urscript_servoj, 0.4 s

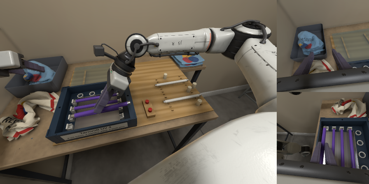R joints 94 45 -94 111 -69 53 -12, 419 -17 932, -1 63 -78, 94 -25 -22, 14. L joints 61 22 -30 82 -143 83 13, 712 190 985, 68 -18 -71, -25 -97 0, 70. Torso joints 304. Base. Head -28 47. Camera 141 -37 1272, 60 -32 -73, -47 -88 0
servoj([1.6356, 0.7846, -1.6327, 1.9413, -1.1957, 0.9325, -0.2019]) # right
rq_move(226) # right
servoj([1.0633, 0.3868, -0.5286, 1.4263, -2.5023, 1.4403, 0.2234]) # left
rq_move(116) # left
set_torso([0.304])
set_base([0.000, 0.000, 0.0000])
set_head([-0.4874, 0.8186])

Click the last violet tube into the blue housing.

servoj([1.5379, 0.6528, -1.6761, 1.8443, -1.2766, 0.8374, -0.1799]) # right
rq_move(255) # right
servoj([1.0625, 0.3880, -0.5270, 1.4268, -2.4999, 1.4396, 0.2220]) # left
set_head([-0.4858, 0.8188])
